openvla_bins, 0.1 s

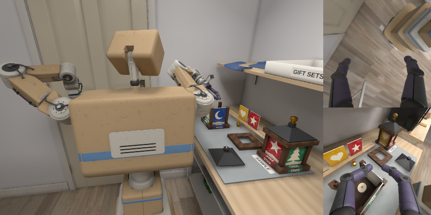R 362 -62 1049, 56 72 -42, -69 12 -71, 20, tips 0 -19 146, 0 18 147. L -461 94 925, 2 93 35, 78 21 -59, 126, tips 0 75 146, 0 -74 147. Base. Camera 543, -1 -93 -36

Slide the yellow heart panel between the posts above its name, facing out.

129 128 128 128 128 128 41 128 128 128 128 128 128 128 128 128 128 128 128 255 128 128 128 128 128 128 143 120 128
